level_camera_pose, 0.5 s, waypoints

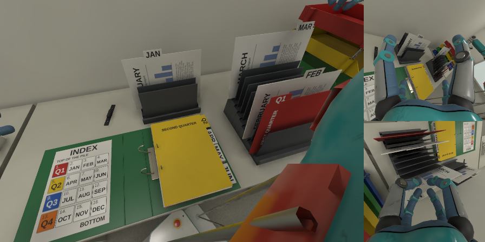R 414 97 469, -42 86 -28, -72 -14 68, 19, tips 0 -16 123, 16 0 123, 0 17 123, -16 0 123. L -310 138 154, 52 18 84, 9 -98 16, 126, tips 0 73 123, 73 0 123, 0 -73 123, -73 0 123. Base. Head -40 52. Camera 1212, 0 79 62, 100 0 0
R604524367458586472428486568019t500500500i500500500m500500500r500500500 L423534288552518584509402516126t500500500i500500500m500500500r500500500 B500500500 E500500

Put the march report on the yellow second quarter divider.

R610530390471594483415483550020r500500499
